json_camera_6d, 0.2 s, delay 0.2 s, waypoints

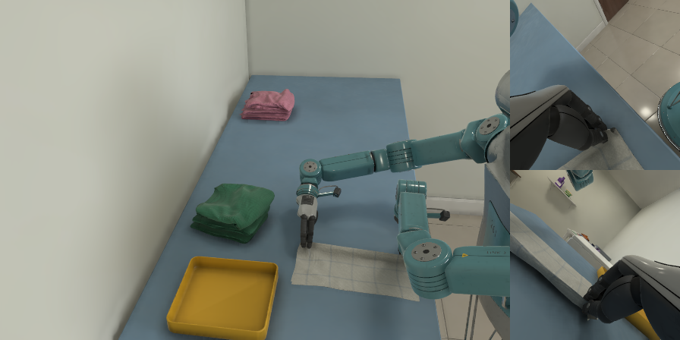R 147 207 1463, -7 100 3, -21 2 -98, 0, tips 15 37 124, 21 48 125, 6 47 125. L 414 225 1413, -2 97 23, -19 22 -96, 0, tips 15 -39 125, 22 -50 126, 3 -50 126. Base. Camera 966, -4 -86 -52
{"right": {"position": [0.147, 0.207, 1.463], "rotation": [0.976, 0.072, -0.207, -0.208, 0.018, -0.978], "gripper": 0.000, "thumb": [0.015, 0.037, 0.124], "index": [0.021, 0.048, 0.125], "middle": [0.006, 0.047, 0.125]}, "left": {"position": [0.414, 0.225, 1.413], "rotation": [0.982, 0.058, -0.178, -0.187, 0.224, -0.957], "gripper": 0.000, "thumb": [0.015, -0.039, 0.125], "index": [0.022, -0.050, 0.126], "middle": [0.003, -0.050, 0.126]}, "base": [0.000, 0.000, 0.000]}

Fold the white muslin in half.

{"right": {"position": [0.148, 0.207, 1.463], "rotation": [0.974, 0.078, -0.213, -0.215, 0.026, -0.976], "gripper": 0.027, "thumb": [0.015, 0.026, 0.124], "index": [0.021, 0.068, 0.125], "middle": [0.004, 0.068, 0.125]}, "left": {"position": [0.414, 0.224, 1.413], "rotation": [0.982, 0.058, -0.178, -0.186, 0.223, -0.957], "gripper": 0.027, "thumb": [0.015, -0.026, 0.125], "index": [0.021, -0.068, 0.125], "middle": [0.005, -0.068, 0.125]}, "base": [0.000, 0.000, 0.000]}
